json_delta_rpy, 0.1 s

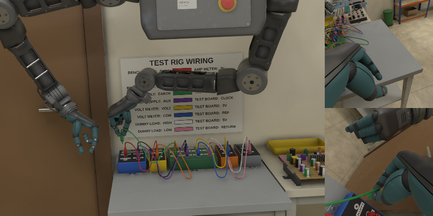R 273 261 158, 25 -1 -97, 0 100 -1, 0, tips 15 37 124, 17 53 126, 7 45 64, -10 43 57. L 149 369 141, -41 1 -91, 0 100 1, 6, tips 15 -32 124, 15 -62 126, 7 -43 74, -10 -40 66. Base. Camera -1296 153 610, 97 -3 -23, -4 -100 -4

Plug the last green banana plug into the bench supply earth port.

{"right": {"position": {"x": 9.1, "y": 3.0, "z": -8.5}, "rotation": {"roll": 0.5, "pitch": 3.8, "yaw": 0.0}}}
